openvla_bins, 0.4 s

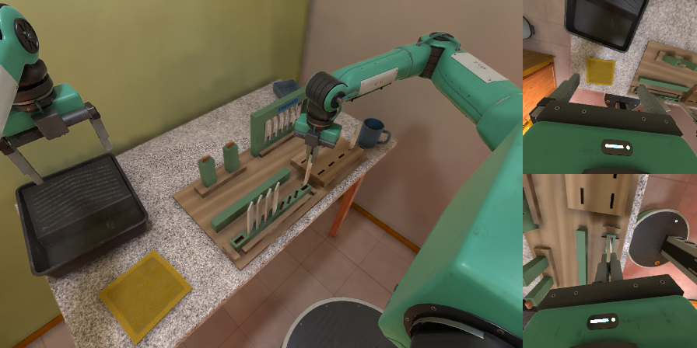R 142 -47 767, -2 67 74, 88 36 -31, 4. L -339 -27 485, -3 68 73, 69 -52 50, 110. Camera 701, 3 -68 -74

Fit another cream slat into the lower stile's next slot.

83 162 98 129 111 109 1 128 128 128 128 128 128 255
